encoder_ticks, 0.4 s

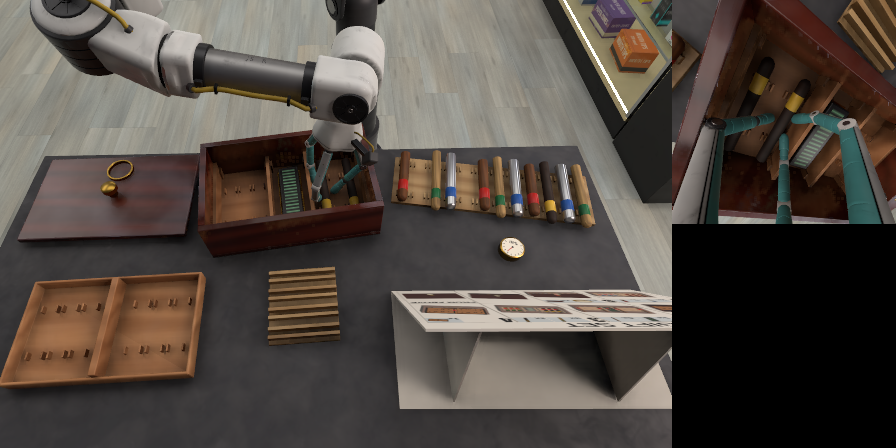R joints 58 68 -75 119 -111 94 -14, 342 -313 892, -9 -19 -98, -41 -89 21, 30, tips 0 -23 200, 17 10 198, -18 11 199. Torso joints 437. Base. Camera 775 -543 1541, -45 27 -85, 54 84 -2
2705,2819,1193,3402,781,3122,1884,30,0,-23,200,17,10,198,-18,11,199,437,0,0,2048

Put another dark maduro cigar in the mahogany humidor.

2709,2824,1197,3406,788,3126,1883,37,0,-23,200,22,13,199,-21,15,199,437,0,0,2048
